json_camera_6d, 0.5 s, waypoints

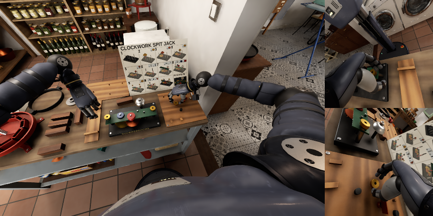R 85 -40 699, -3 57 82, -96 -25 14, 34, tips 15 22 124, 24 72 126, 6 71 125, -10 40 66, -21 39 59. L -335 22 536, 1 58 82, -61 -64 46, 34, tips 15 -22 124, 23 -71 126, 6 -71 125, -10 -40 66, -22 -40 59. Base. Camera 1403, 0 -58 -82
{"right": {"position": [0.085, -0.040, 0.699], "rotation": [-0.285, 0.785, -0.550, -0.958, -0.251, 0.138], "gripper": 0.034, "thumb": [0.015, 0.022, 0.124], "index": [0.024, 0.072, 0.126], "middle": [0.006, 0.071, 0.125], "ring": [-0.010, 0.040, 0.066], "little": [-0.021, 0.039, 0.059]}, "left": {"position": [-0.335, 0.022, 0.536], "rotation": [-0.789, 0.505, -0.350, -0.615, -0.641, 0.459], "gripper": 0.034, "thumb": [0.015, -0.022, 0.124], "index": [0.023, -0.071, 0.126], "middle": [0.006, -0.071, 0.125], "ring": [-0.010, -0.040, 0.066], "little": [-0.022, -0.040, 0.059]}, "base": [0.000, 0.000, 0.000]}

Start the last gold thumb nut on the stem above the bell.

{"right": {"position": [0.085, -0.034, 0.708], "rotation": [-0.285, 0.786, -0.549, -0.958, -0.251, 0.137], "gripper": 0.019, "thumb": [0.015, 0.027, 0.124], "index": [0.024, 0.063, 0.125], "middle": [0.006, 0.062, 0.125], "ring": [-0.010, 0.040, 0.066], "little": [-0.021, 0.039, 0.059]}, "left": {"position": [-0.336, 0.022, 0.536], "rotation": [-0.788, 0.505, -0.351, -0.615, -0.641, 0.459], "gripper": 0.034, "thumb": [0.015, -0.022, 0.124], "index": [0.023, -0.072, 0.126], "middle": [0.006, -0.071, 0.125], "ring": [-0.010, -0.040, 0.066], "little": [-0.021, -0.040, 0.059]}, "base": [0.000, 0.000, 0.000]}
